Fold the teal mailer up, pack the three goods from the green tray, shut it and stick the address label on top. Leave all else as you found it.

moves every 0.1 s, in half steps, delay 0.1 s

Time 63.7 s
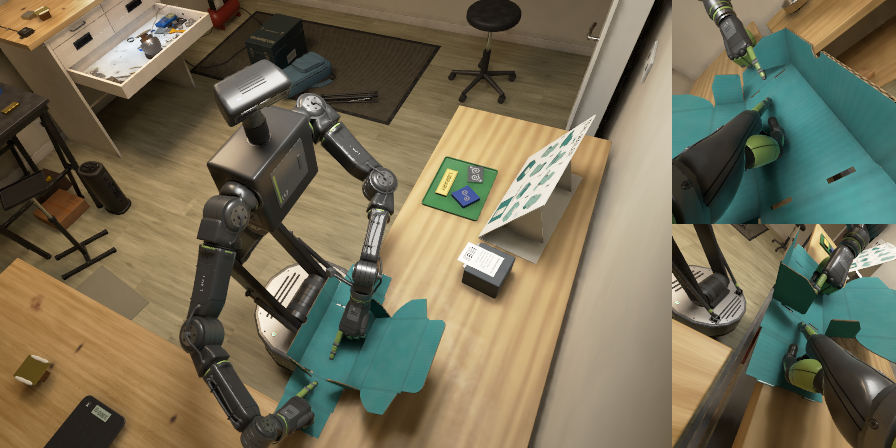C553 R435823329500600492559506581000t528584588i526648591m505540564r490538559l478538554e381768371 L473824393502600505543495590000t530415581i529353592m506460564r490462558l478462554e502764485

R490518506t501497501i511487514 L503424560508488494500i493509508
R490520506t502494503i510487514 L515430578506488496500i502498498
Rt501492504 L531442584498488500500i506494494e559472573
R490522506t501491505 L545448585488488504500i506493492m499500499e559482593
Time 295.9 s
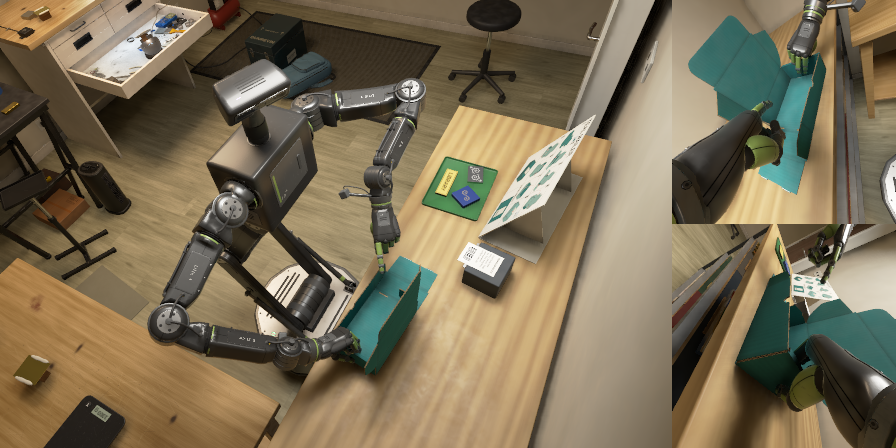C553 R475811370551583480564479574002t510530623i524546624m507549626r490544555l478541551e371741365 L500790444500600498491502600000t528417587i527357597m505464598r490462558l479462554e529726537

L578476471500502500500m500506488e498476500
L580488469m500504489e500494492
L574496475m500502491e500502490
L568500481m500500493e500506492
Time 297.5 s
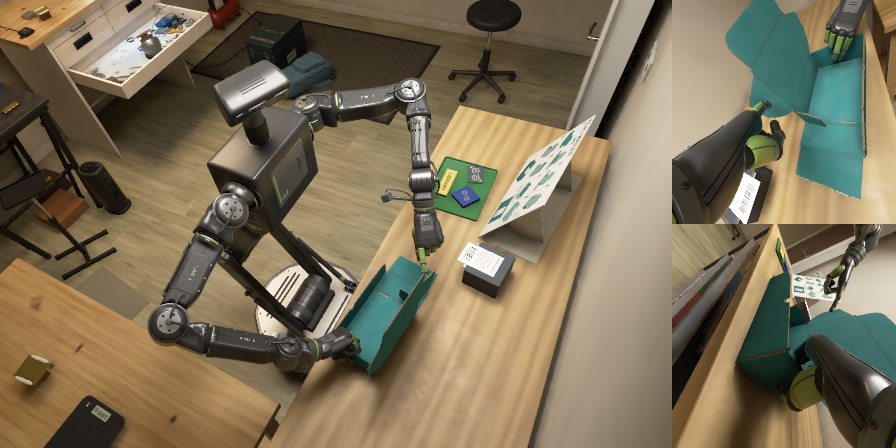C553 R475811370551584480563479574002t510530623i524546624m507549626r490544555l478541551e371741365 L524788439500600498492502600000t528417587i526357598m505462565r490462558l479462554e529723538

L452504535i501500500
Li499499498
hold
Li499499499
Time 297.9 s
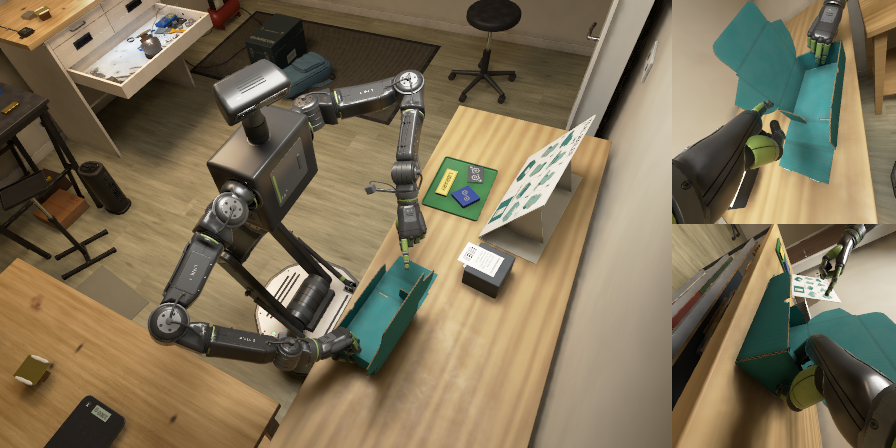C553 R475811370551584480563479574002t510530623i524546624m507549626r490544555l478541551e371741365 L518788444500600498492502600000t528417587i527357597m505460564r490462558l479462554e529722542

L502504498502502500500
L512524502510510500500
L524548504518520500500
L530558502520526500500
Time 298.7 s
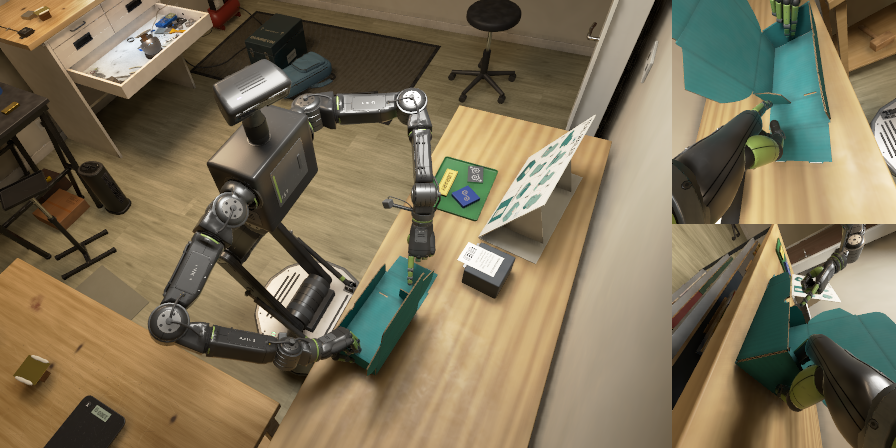C553 R475811370551584480563479574002t510530623i524546624m507549626r490544555l478541551e371741365 L526807442503598522517478596000t528417587i527356597m505460564r490462558l479462554e529732525

L450514471504482498500e495482462
L438502469500474498500e492478464
L441506461500470500500e489484452
L451510451500468500500i501500499
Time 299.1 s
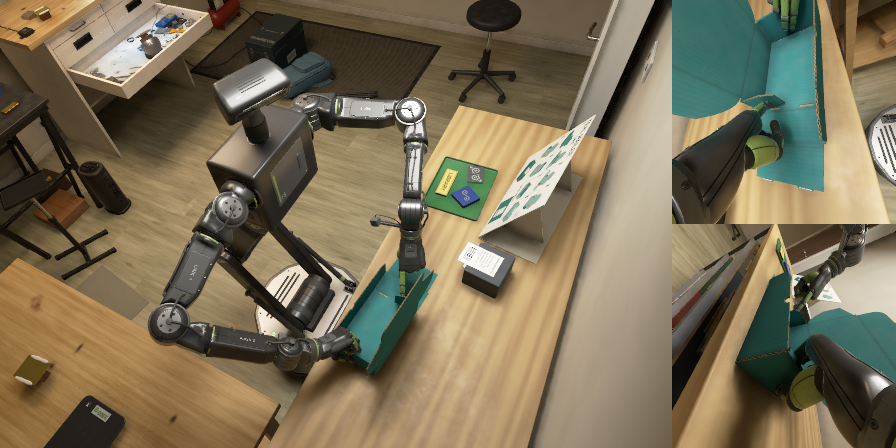C553 R475811370551584480563479574002t510530623i524546624m507549626r490544555l478541551e372741365 L516810436500597524502476597000t528417587i526357597m505460564r490462558l479462554e528729518

L463506441500468500500
L479508436500470500500i502499498
L495508438500472500500
L501504460500484500500i501498499
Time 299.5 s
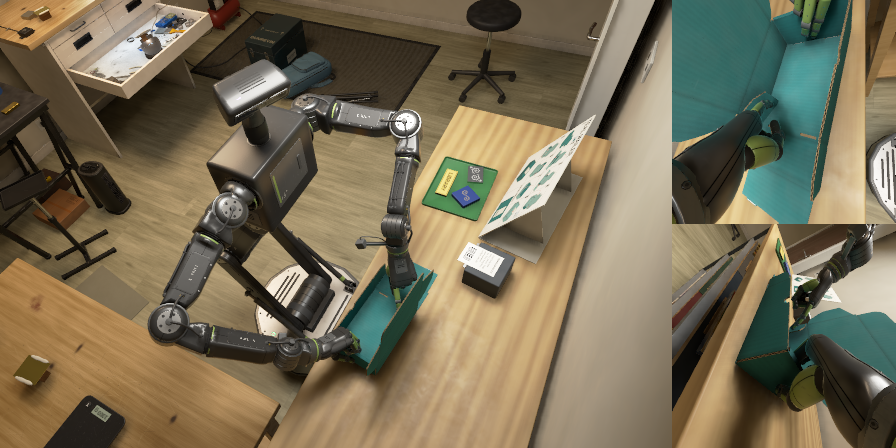C553 R475811370551584480563479574002t510530623i524546624m507549626r490544555l478541551e371741365 L509812422494597524477476594000t528417587i528357596m505460564r490462558l479462554e522730502

L502500486i499500502
Li497501502
Li495500500
L502500500500498500500i494498497
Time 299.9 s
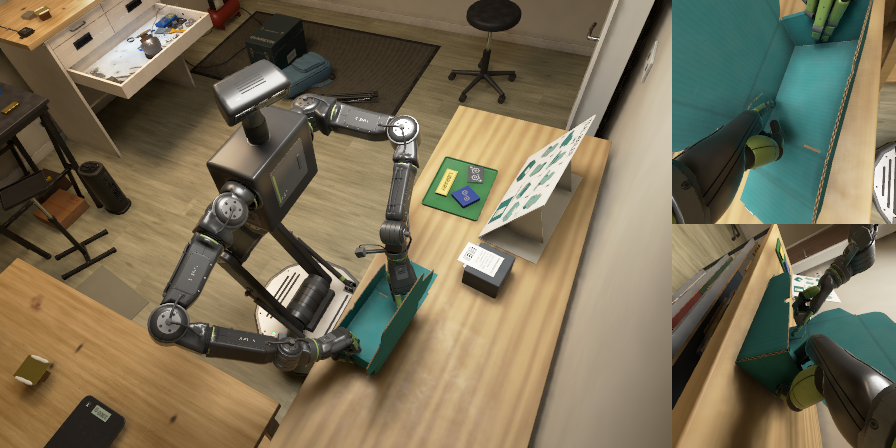C553 R475811370551584480563479574002t510530623i524546624m507549626r490544555l478541551e371741365 L509812420494597523476476594000t528417587i528358599m505460564r490462558l479462554e522730501

Li495496493
hold
L504498502500502500500i497495493
L498488522500512500500i498495494
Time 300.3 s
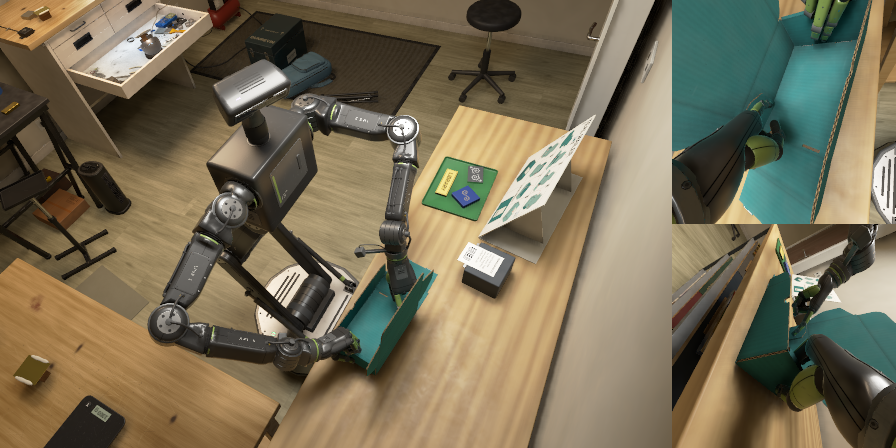C553 R475811369551584480563479574002t510530623i524546624m507549626r490544555l478541551e371741365 L508812421494597524476476594000t528417587i525356595m505460564r490462558l479462554e522730501

L489474542498522500500i500498499e515472538
L485460548498528500500i503504506e517468548
L487450544496528500500i505505507e515470550
L489442540494522500500i502503504
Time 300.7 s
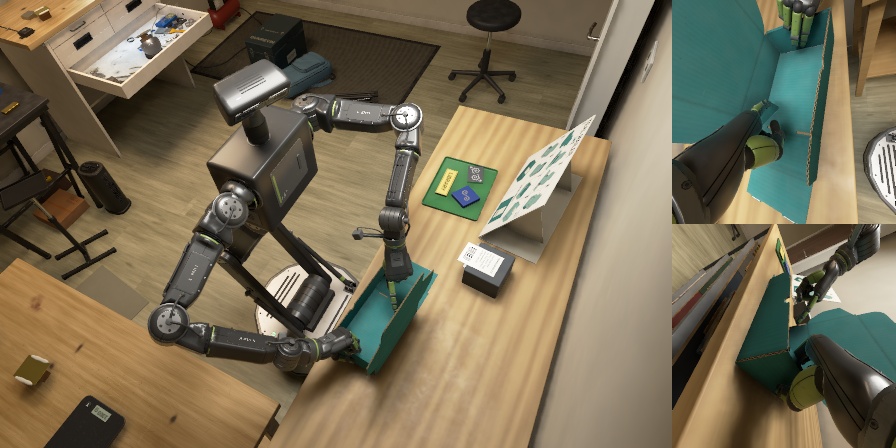C553 R475811370551584480563479574002t510530623i524546624m507549626r490544555l478541551e371741365 L506804430499598522495478597000t528417587i527357597m505460564r490462558l479462554e525724511

L489440538494516500500i501500500
L496462524496508500500i499499499
L500488508
hold
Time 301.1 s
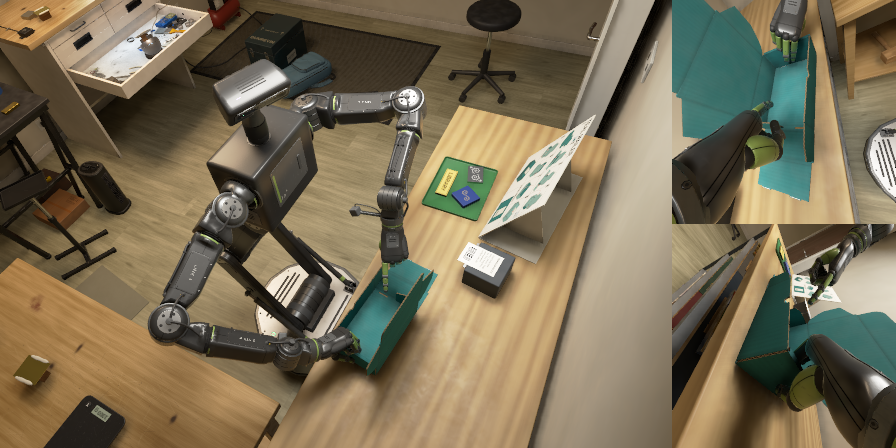C553 R475811370551584480563479574002t510530623i524546624m507549626r490544555l478541551e372741365 L505796436501598518502482598000t528417587i527357597m505460564r490462558l479462554e527720519

hold
hold
hold
L495502538
L493502576498498500500
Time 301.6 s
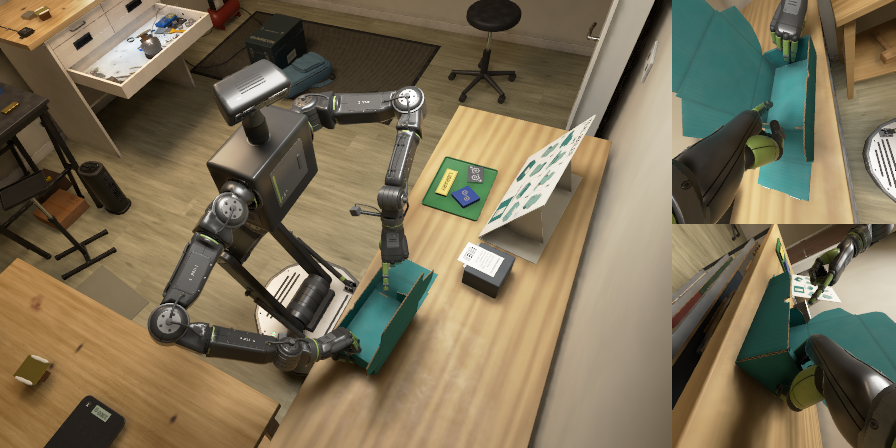C553 R475811369551584480563479574002t510530623i524546624m507549626r490544555l478541551e371741365 L505796436501598519502481598000t528417587i527356597m505460564r490462558l479462554e528719522

L493502592496498500500e507490588
R498526500 L491504592498498500500
L489512586
L487524574
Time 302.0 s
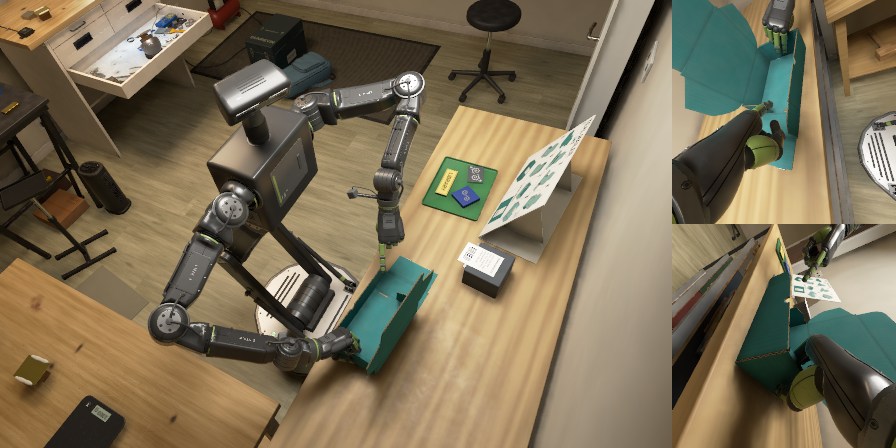C553 R475811370551584480564479574002t510530623i524546624m507549626r490544555l478541551e372741365 L503797457500599516500484599000t528417587i527357597m505460564r490462558l479462554e528719541

L481550542510500502500
L484568506516502500500
L514548474512508500500e507512452
L549516459504512500500e501496462
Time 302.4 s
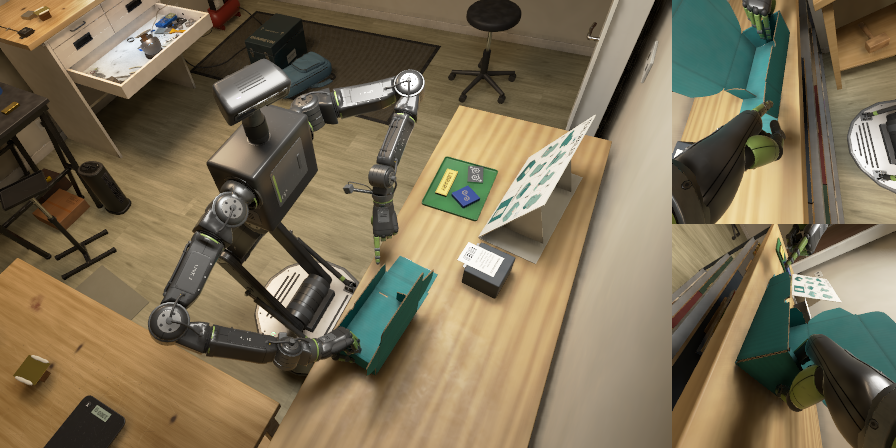C553 R475811370551584480564479574002t510530623i524546624m507549626r490543555l478541551e372741365 L500808464500597523502477597000t528417587i527357597m505460564r490462558l479462554e529724539

L561500449500516500500e500494468
L553500443500522500500i499498497
L541502431500524500500i498496494
L525506424500526500500i496496493
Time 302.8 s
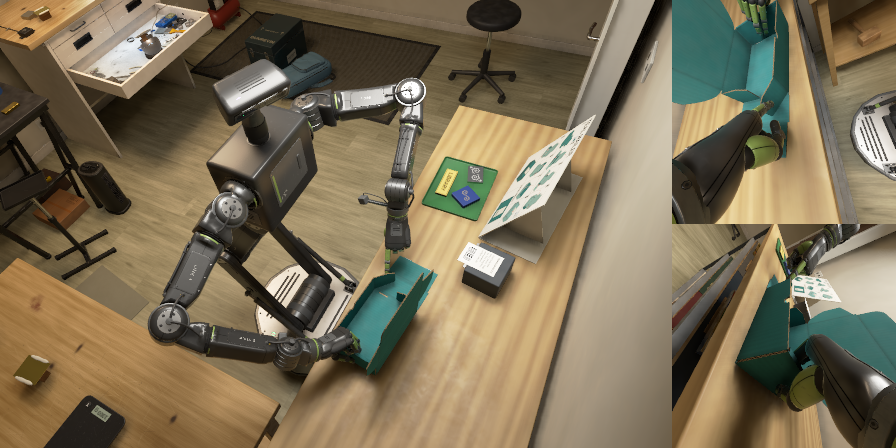C553 R475811370551584480564479574002t510530623i524546624m507549626r490543555l478541551e372741365 L512808453504597524516476596000t528417587i528357597m505460564r490462558l479462554e529725529

L501506422500528500500i496497494
L483506426502530498500i497498498
L473504442506530496500i500501503
L469502460508532496500i504504507e483506440
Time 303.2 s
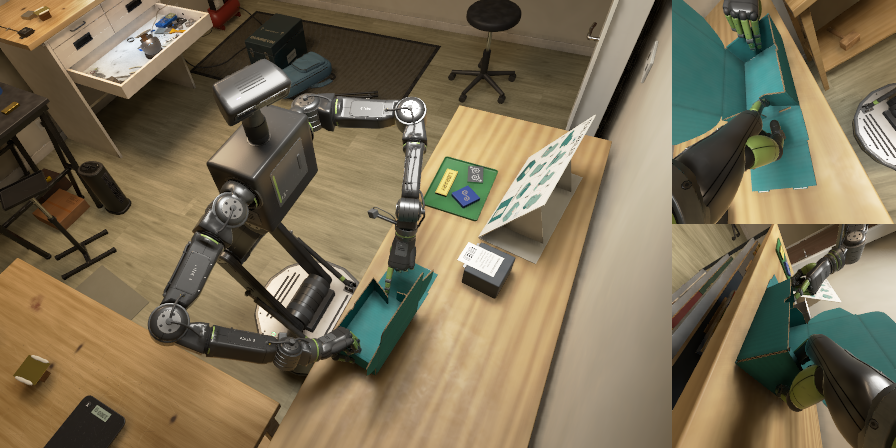C553 R475811370551584480563479574002t510530623i524546624m507549626r490543555l478541551e371741365 L511810436510597524536474590000t528417587i523353592m505460564r490462558l479462554e526731513

L468500474508532496500i508505507e483500448
L472498482506530496500i509507508
L484498492504520498500i508504504
Li505496495
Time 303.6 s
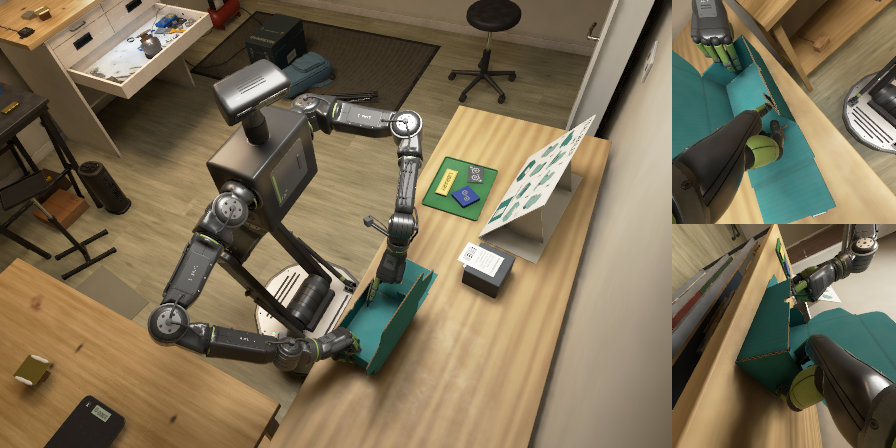C553 R475811370551584480563479574002t510530623i524546624m507549626r490544555l478541551e372741365 L505810431518595526554468578000t528417587i529360601m505460564r490462558l479462554e523731505

L498502502i502495494
Li499495494
Li495495494
Li494495493
